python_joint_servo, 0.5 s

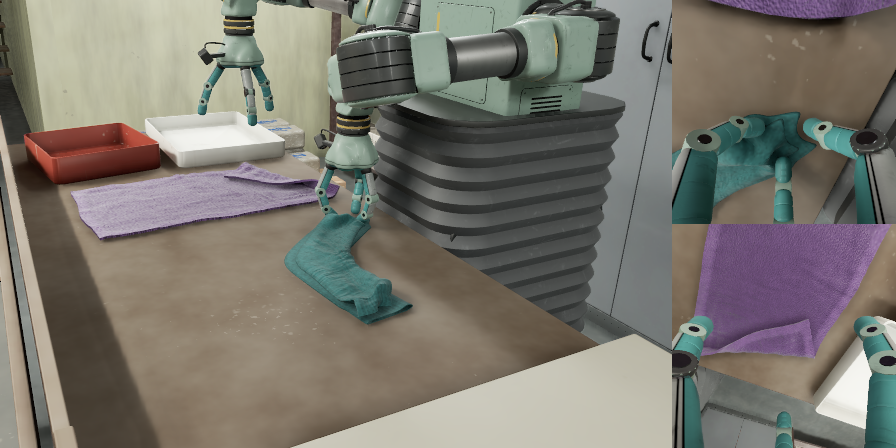R joints 110 60 -104 120 -114 107 -60, 412 -298 158, 0 1 -100, -9 -100 -1, 142, tips 0 -83 146, 71 41 147, -71 41 146. L joints 88 6 -105 124 -129 94 -46, 303 -26 16, 1 0 -100, -74 -68 -1, 45, tips 0 30 147, 26 -15 146, -26 -15 146. Torso joints 330. Base. Camera 848 959 440, -43 -82 -37, -89 46 2
right.servo_j([1.923, 1.049, -1.810, 2.095, -1.984, 1.863, -1.053])
right.gripper.move(0.142)
right.move_thumb(0.000, -0.083, 0.146)
right.move_index(0.071, 0.041, 0.147)
right.move_middle(-0.071, 0.041, 0.146)
left.servo_j([1.542, 0.102, -1.836, 2.167, -2.249, 1.642, -0.801])
left.gripper.move(0.045)
left.move_thumb(0.000, 0.030, 0.147)
left.move_index(0.026, -0.015, 0.146)
left.move_middle(-0.026, -0.015, 0.146)
torso.move(0.330)
base.move(0.000, 0.000, 0.000)

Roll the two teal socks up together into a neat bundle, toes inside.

right.servo_j([1.923, 1.049, -1.810, 2.094, -1.983, 1.864, -1.054])
right.move_thumb(0.000, -0.083, 0.147)
left.servo_j([1.536, 0.108, -1.834, 2.169, -2.251, 1.635, -0.801])
left.gripper.move(0.032)
left.move_thumb(0.000, 0.022, 0.147)
left.move_index(0.020, -0.012, 0.146)
left.move_middle(-0.021, -0.013, 0.146)
